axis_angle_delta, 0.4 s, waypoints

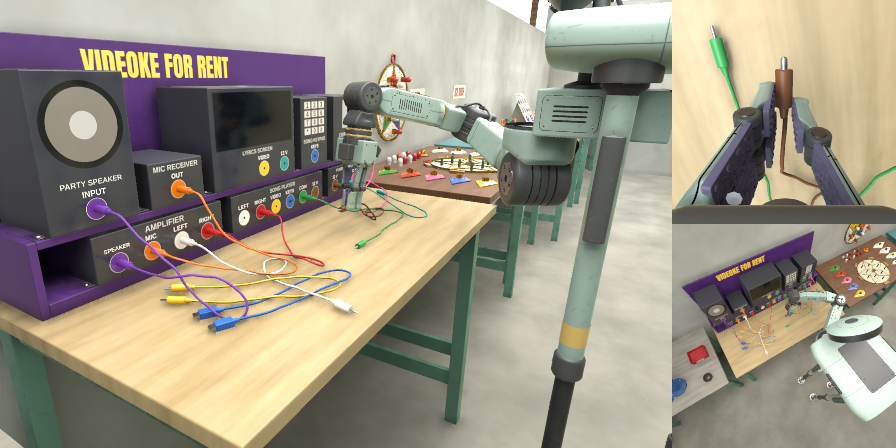R 618 53 88, 3 16 -99, 98 -19 0, 13. Base. Camera 102 976 369, 49 -82 -31, -86 -52 1

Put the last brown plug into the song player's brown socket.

position: 4.5 -6.0 2.5; rotation: -0.01 0.01 -1.00 35.9; gripper: 0.0
